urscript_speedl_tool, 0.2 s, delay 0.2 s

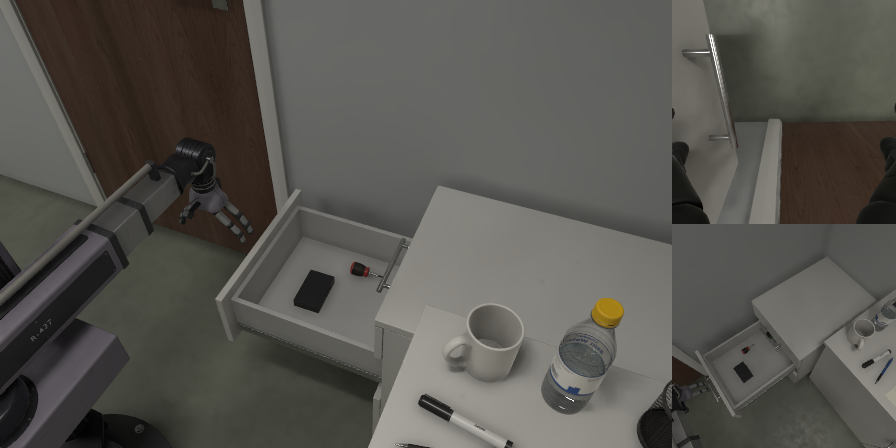R -356 1028 1001, 0 100 0, -91 0 41, 126, tips 18 -93 134, 18 93 134, -18 91 135, -18 -93 134. Camera 1485, -3 71 70, 100 4 0

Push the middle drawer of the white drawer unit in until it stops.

speedl(in_tool([0.000, 0.001, 0.093, 0.00, 0.00, 0.00]), a=5)
rq_move(0)
set_thumb([0.000, 0.000, 0.000])
set_index([0.000, 0.000, 0.000])
set_middle([0.000, 0.000, 0.000])
set_ring([0.000, 0.000, 0.000])
